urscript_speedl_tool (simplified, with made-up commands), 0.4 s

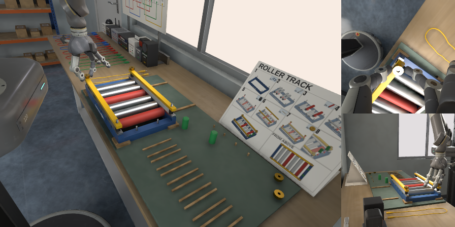R -350 426 858, 0 100 0, 40 0 92, 30, tips 0 -28 176, 30 124 158, 0 26 178, -30 120 161. Base. Camera 1363, 5 58 81, 100 -8 0

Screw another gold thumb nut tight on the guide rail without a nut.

speedl(in_tool([0.000, 0.000, 0.000, 0.00, 0.00, 0.00]), a=5)
rq_move(239)
set_thumb([0.000, 0.008, 0.000])
set_index([0.000, 0.004, -0.002])
set_middle([0.000, -0.007, 0.000])
set_ring([0.000, 0.005, -0.004])
set_base([0.000, 0.000, 0.000])
